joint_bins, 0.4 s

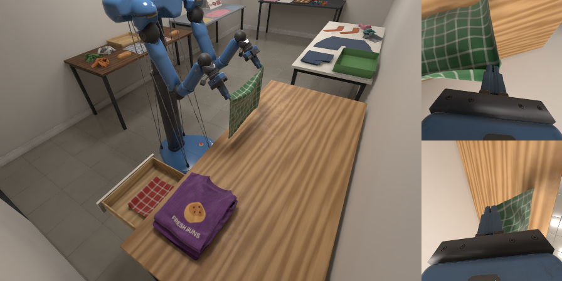R joints -4 16 129 -7 -104 -90, 576 -203 1169, 67 -7 -74, -74 -3 -67, 2. L joints 0 17 130 0 -104 -28, 575 217 1174, 67 0 -74, 34 88 32, 2. Torso joints 767. Base. Camera 1074 -1089 1798, -42 60 -68, 84 55 -4

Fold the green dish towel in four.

128 128 128 128 128 128 1 128 128 128 128 128 128 0 128 181 129 128
